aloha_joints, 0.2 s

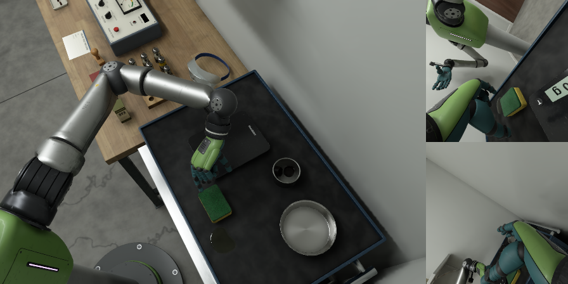R joints 25 0 -25 143 36 -71 97, 378 75 1261, -7 99 8, 99 8 -8, 96, tips 15 -12 123, 21 106 124, 4 106 125, -13 107 122, -28 104 102. L joints -30 80 37 102 129 -91 -124, 380 421 1059, 42 -29 -86, 55 84 -1, 56, tips 14 2 125, 15 -95 126, 6 -43 74, -10 -40 66, -21 -39 59. Camera 556 138 1949, -22 39 -89, 93 35 -8
[-0.529, 1.395, 0.649, 1.783, 2.258, -1.587, -2.161, 0.59, 0.014, 0.002, 0.125, 0.015, -0.095, 0.126, 0.006, -0.043, 0.074, -0.010, -0.040, 0.066, -0.021, -0.039, 0.059, 0.434, 0.004, -0.436, 2.491, 0.621, -1.243, 1.689, 1.00, 0.015, -0.012, 0.123, 0.021, 0.106, 0.124, 0.004, 0.106, 0.125, -0.013, 0.107, 0.122, -0.028, 0.104, 0.102]

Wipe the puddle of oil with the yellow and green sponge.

[-0.522, 1.347, 0.672, 1.838, 2.248, -1.655, -2.194, 0.59, 0.014, 0.003, 0.125, 0.015, -0.095, 0.126, 0.006, -0.043, 0.073, -0.010, -0.040, 0.065, -0.021, -0.039, 0.059, 0.434, 0.004, -0.436, 2.490, 0.620, -1.243, 1.689, 1.00, 0.015, -0.012, 0.123, 0.021, 0.106, 0.124, 0.004, 0.106, 0.125, -0.013, 0.107, 0.122, -0.028, 0.104, 0.102]
